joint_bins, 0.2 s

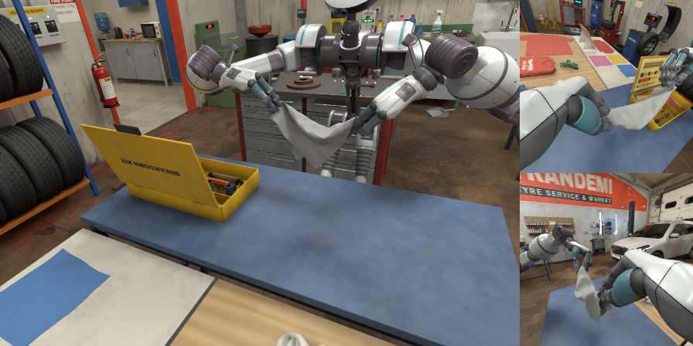R joints 101 47 -58 90 123 -59 -5, 757 -82 377, -27 62 -74, 65 68 33, 0, tips 21 51 154, 31 66 155, 6 60 155. L joints 93 52 -46 100 95 -74 44, 742 173 337, -28 -60 -75, -96 25 15, 0, tips 20 -48 154, 31 -63 155, 6 -62 154. Torso joints 456. Base. Camera 1564 293 668, -76 -41 -51, -44 89 -7

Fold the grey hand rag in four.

126 136 118 139 121 149 151 1 128 128 128 128 128 128 128 128 128 140 126 121 133 109 120 134 0 128 128 128 128 128 128 128 128 128 128 128 128 128
